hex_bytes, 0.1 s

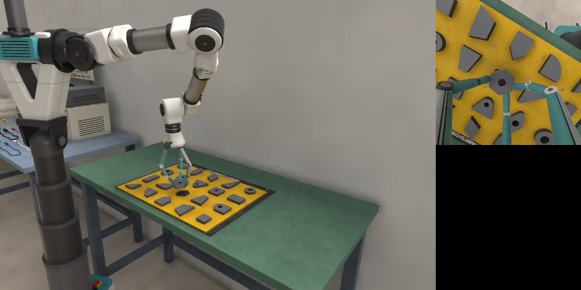R -158 514 1116, 5 100 -3, -76 6 64, 38, tips 0 -49 199, 13 9 198, -12 2 197. Base. Camera 572, 0 31 95, 100 0 0

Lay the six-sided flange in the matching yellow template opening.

7F77FA8017DB81B829DE5800800800800800800800800800800800800
